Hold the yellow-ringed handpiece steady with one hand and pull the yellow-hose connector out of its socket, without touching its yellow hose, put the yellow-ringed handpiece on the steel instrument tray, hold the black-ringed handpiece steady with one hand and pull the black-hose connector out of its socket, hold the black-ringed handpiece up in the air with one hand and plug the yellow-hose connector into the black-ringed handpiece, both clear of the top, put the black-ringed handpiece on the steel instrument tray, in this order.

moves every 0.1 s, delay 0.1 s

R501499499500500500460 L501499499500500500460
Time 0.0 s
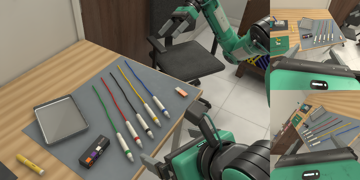C543 R528623460433555450468540586110e620667496 L515605322460564566585499552110e581636239

R497500498500502500460 L500503504501500498460
R490502496501505499460 L498508512502500496460
R480504494502509497460 L494516521503501492460
R472506492503513495466 L491523530504501489469
R466508490503516495500 L489528536506501487500
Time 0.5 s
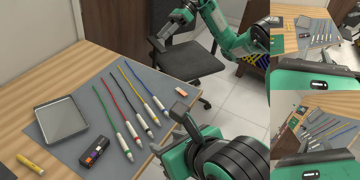C543 R519626457430559460482539590034e615662501 L512612331469566569585487551037e577639245

R465508490503517495500 L489529538506501485500
R465508489503517495500 L489529538506501485500
R465507488503517495500 L489529538506500486500
R465507488503517494500 L489529539506500485500e488515535
R465508489503517494500 L489528538506501485500e489514536
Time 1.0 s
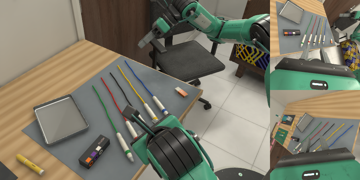C543 R498631451429569487516533593034e594641513 L505629353489563577577457547037e569647262

R471506490503514495500 L491524532505501488500e491510530
R480504492502510497500 L494517523504500492500
R486502494502508498500 L496511517503500494500
R487501495502508498500 L497511516502500494500
R487502496501508498500 L496512516502500494500
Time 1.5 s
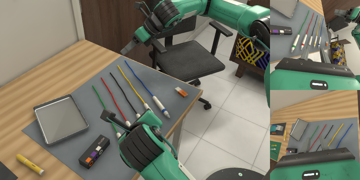C543 R485635448433574506537527589034e577607519 L500639366501559581569441542037e566651274

R488504495501508497500e477402487 L494513518503500493500
R489504492502509497500 L494514519504500492500
R489504489502509497500 L495515521504501492500
R491506487501510496500e467457468 L493517523503501491500
R494509484502513495500e461465461 L491520529504500489500
